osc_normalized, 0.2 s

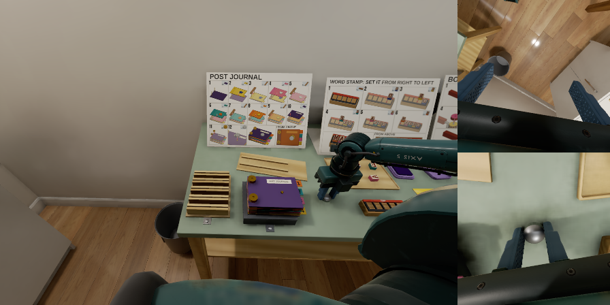R 336 -470 15, 1 0 -100, -28 -96 0, 29. L 321 329 415, 0 0 -100, 0 100 0, 110. Base. Head -22 42. Camera 107 -31 541, 69 -28 -67, -37 -93 0

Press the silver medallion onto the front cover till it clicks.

[-0.004, 0.040, 0.196, 0.000, 0.000, 0.000, 1.00, 0.000, 0.000, 0.000, 0.000, 0.000, 0.000, -1.00, 0.000, 0.000, 0.000, 0.000, 0.000]
